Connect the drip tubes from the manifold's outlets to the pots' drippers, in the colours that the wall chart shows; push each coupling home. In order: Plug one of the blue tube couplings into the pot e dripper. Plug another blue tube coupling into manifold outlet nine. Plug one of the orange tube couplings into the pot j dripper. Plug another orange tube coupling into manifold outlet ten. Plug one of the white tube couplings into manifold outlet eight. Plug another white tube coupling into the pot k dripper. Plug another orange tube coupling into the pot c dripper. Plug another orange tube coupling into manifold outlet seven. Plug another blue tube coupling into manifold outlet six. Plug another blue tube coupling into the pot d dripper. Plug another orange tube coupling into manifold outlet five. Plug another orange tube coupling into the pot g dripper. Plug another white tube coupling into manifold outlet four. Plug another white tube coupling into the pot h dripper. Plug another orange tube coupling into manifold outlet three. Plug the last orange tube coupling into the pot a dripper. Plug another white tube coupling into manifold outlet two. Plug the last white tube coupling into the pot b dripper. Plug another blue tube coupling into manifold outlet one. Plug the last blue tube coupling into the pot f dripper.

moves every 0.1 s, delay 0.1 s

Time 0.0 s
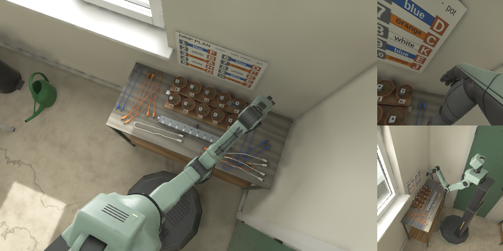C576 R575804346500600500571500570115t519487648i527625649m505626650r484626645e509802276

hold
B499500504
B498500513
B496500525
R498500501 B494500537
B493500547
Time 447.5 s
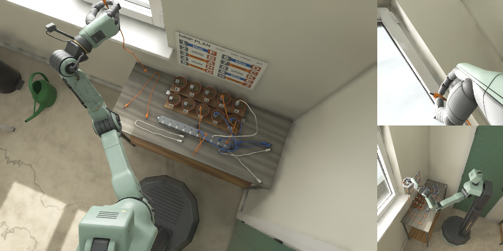C576 R430699411505521598596473501001t523541629i525567631m508554576r487552567e412779323

hold
hold
hold
hold
hold
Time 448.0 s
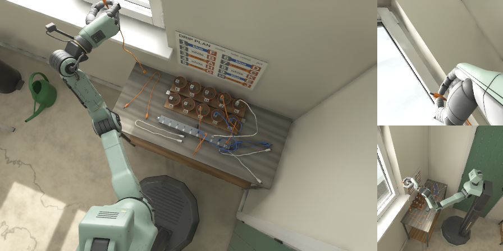C576 R430699411505521598596473501001t523540629i525567631m508554576r487552567e412779323

hold
hold
hold
hold
hold
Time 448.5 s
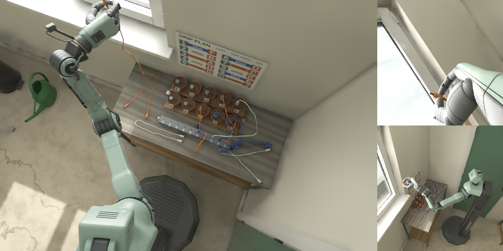C576 R430699411505521598596473501001t523540629i525567631m508554576r487552567e412779323

hold
hold
hold
hold
hold
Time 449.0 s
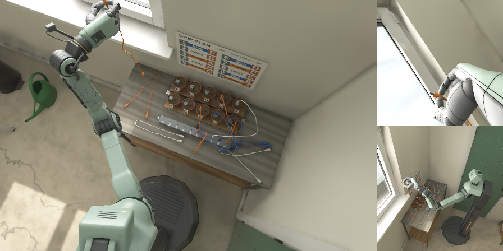C576 R430699411505521598596473501001t523540629i525567631m508554576r487552567e412779323

hold
hold
hold
hold
hold
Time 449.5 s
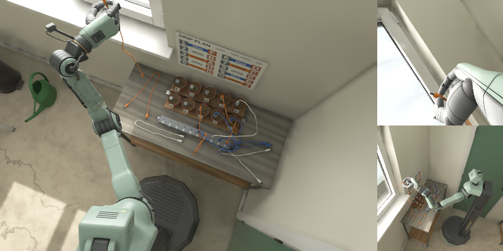C576 R430699411505521598596473501001t523540629i525567631m508554576r487552567e412779323

hold
hold
hold
hold
hold
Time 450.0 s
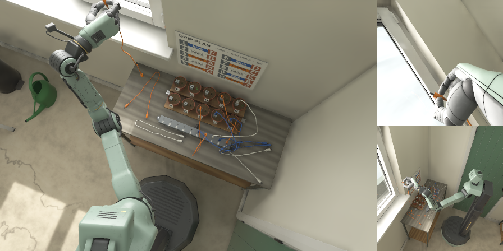C576 R430699411505521598596473501001t523540629i525567631m508554576r487552567e412779323

hold
hold
hold
hold
hold
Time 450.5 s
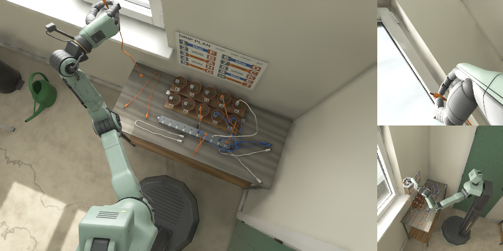C576 R430699411505521598596473501001t523540629i525567631m508554576r487552567e412779323

hold
hold
hold
hold
hold
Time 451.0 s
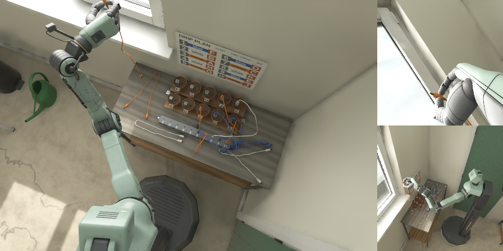C576 R430699411505521598596473501001t523540629i525567631m508554576r487552567e412779323

hold
hold
hold
hold
hold
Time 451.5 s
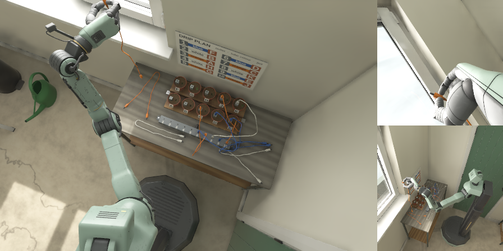C576 R430699411505521598596473501001t523540629i525567631m508554576r487552567e412779323

hold
hold
hold
hold
hold
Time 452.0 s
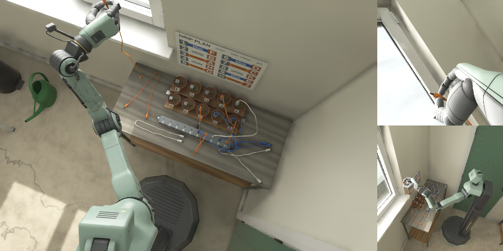C576 R430699411505521598596473501001t523540629i525567631m508554576r487552567e412779323

hold
hold
hold
Rt501505497i500496498
hold
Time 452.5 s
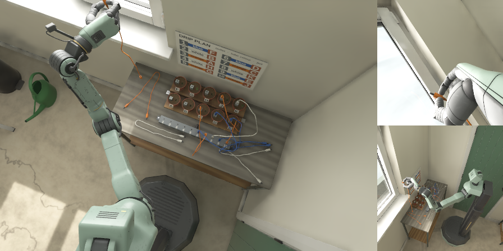C576 R430699411505521598596473501001t523540629i525567631m508554576r487552567e412779323

hold
hold
hold
hold
hold
hold
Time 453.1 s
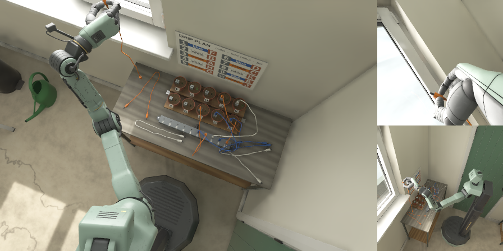C576 R430699411505521598596473501001t523541628i525567631m508554576r487552567e412779323

R500485493499502498500
R501471487498504496500
R501465481498505496500t501506498i501495497
R502466477499505495500t501505499i501496498
R504471474499506495500
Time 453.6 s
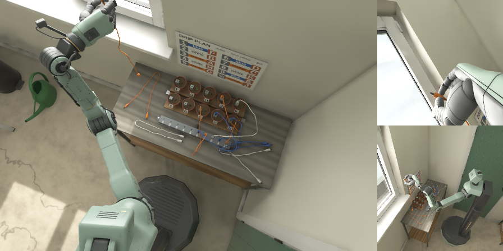C576 R431687405512523597595468496000t523541628i525567631m508554576r487552567e409771323

R506479473498507495500
R506489469498507495500t501505498i501495498
R507498465498508495500
R508508462498508496500i501494497
R509514459499508497500t501507497i501493496
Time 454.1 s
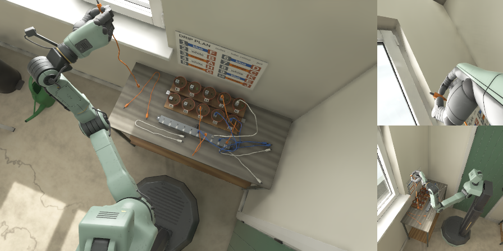C576 R435681385528525593589458484000t524541629i525567631m508554576r487552567e402768320

R511518457499508498500
R513520456498509498500t501509496i501492495
R516521457498509498500i502491495
R518521458498508498500t501510496
R521519461497508498500
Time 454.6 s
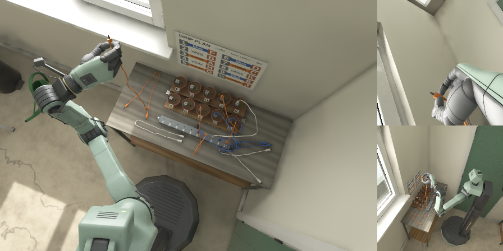C576 R442691363541525588585454474000t524541628i525567631m508554576r487552567e398779315

R524517465497508498500
R527514468497508497500
R530511472497508497500
R533508475497507497500
R535507476498507497500
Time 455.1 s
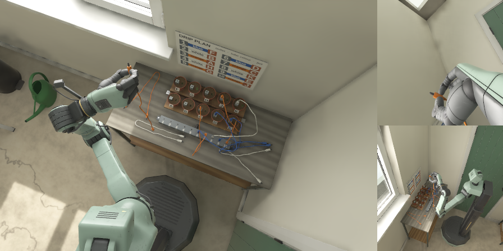C576 R457699345553527580578448465000t524542628i525567631m508554576r487552567e399788313

R537505478498507497500
R539504479497507498500
R541504480497507498500
R542504480497507498500
R544504480497506497500
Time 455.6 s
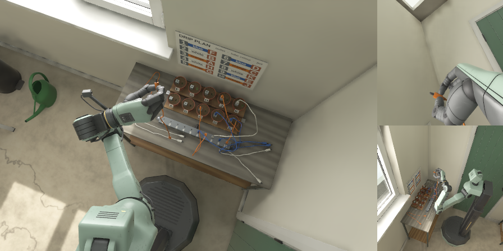C576 R479701332564528572571442459000t524542628i525567631m508554576r487552567e412790320

R545503481497506497500
R545503482497506498500
R544503482497506498500
R544503483497506497500
R544503484497507497500
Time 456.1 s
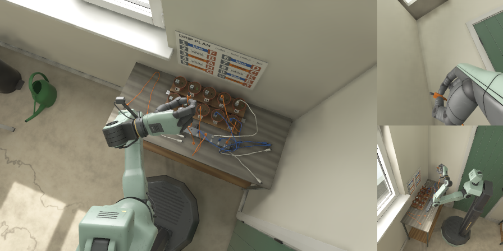C576 R504703322573528562563437455000t524542628i525567631m508554576r487552567e438790327

R544505485497506498500
R543505486497506498500t501508496i501492496
R543505486497506497500t501507497i500493497
R544505487496506497500t501508496i501492496
R547506489496506498500t501509496i501491495
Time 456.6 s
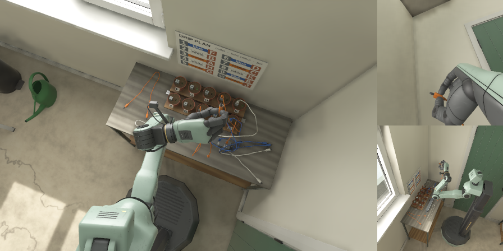C576 R529706313581528551554431452000t524542628i524567631m508554576r487552567e471794325

R549506491496506499500t501508496i502492495
R550506494495506499500t501509496i502491495
R551507495495506498500
R551508497495506498500
R551508498495506499500
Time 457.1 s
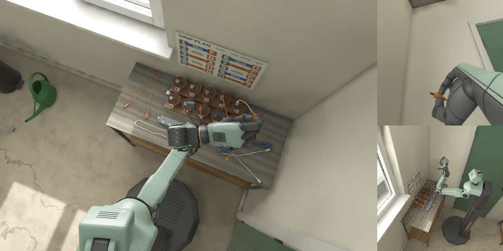C576 R558710309587530539547425453000t524542628i525567631m508554576r487552567e499802310

R549509499495505499500
R542510500496504499500
R525506500498503499500
R507502501
R498499501500500499500t501508497i501492496
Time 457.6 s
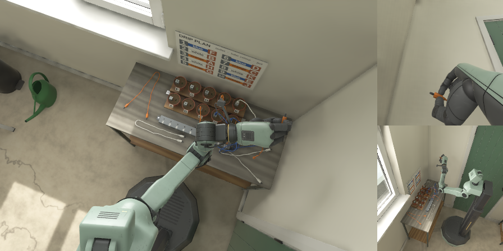C576 R579714308590532529543421455000t524542628i525567631m508554576r487552567e511808298

Rt501505498i501495497
Rt501504498
Ri501495498
hold
R500500501
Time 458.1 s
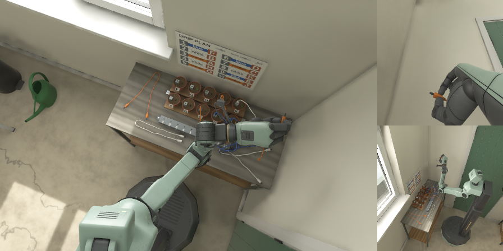C576 R578714308590531529542421455000t524541629i525567631m508554576r487552567e511808297

R512506500498501500500
R527513499496503499500
R532519499495504499500
R529523499495503500500i500495497
R522526500494502499500
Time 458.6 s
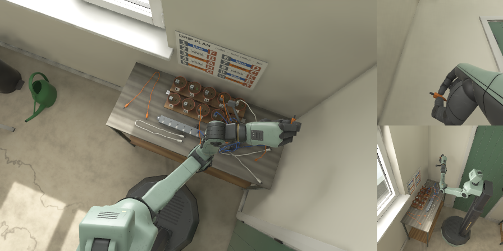C576 R591722307592533523540418459000t524541629i525567631m508554576r487552567e513814290

R517529501493503499500
R512533502492503498500
R508538502491502498500
R501539502491502498500
R493538501491503498500
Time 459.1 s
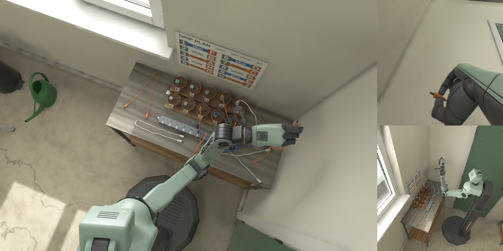C576 R597741308594533513535411471000t524541629i524567631m508554576r487552567e506829281

R483535500491502498500
R476531499492502498500
R469527496493502498500t500505498i501495497
R465526494493502499500t500506498i501494497
R461526494493502499500t500507497i501493496
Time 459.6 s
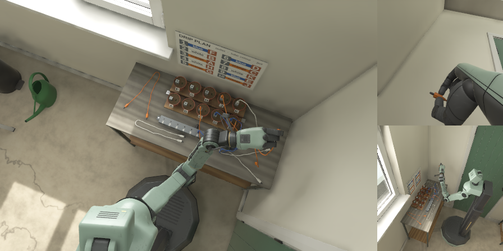C576 R585756306595530505531407482000t524541629i525567631m508554576r487552567e493841274

R458526493493502500500t500508497i501492496
R457527492492501501500t501509496i502491495
R457529492491501501500t501510496
R458532494490500501500
R460535496489499502500
